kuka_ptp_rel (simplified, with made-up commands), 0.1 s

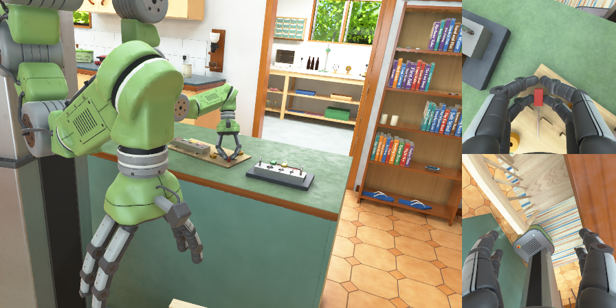R joints 36 -39 71 87 106 164 -162, 328 -372 166, 2 0 -100, -62 -79 -1, 126, tips 18 -74 147, 18 74 147, -18 74 147, -18 -74 147. L joints 62 3 25 71 141 146 73, 323 487 33, 15 -34 -93, -98 -15 -11, 1, tips 18 8 145, 18 -8 144, -18 -14 146, -18 14 146. Torso joints 787. Base. Camera 472 -724 474, -11 94 -33, 99 14 8

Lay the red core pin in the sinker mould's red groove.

L: PTP_REL {A1 -0.11, A2 -0.82, A3 1.73, A4 0.18, A5 -1.74, A6 2.32, A7 -1.42}
L: GRIP(0.0)
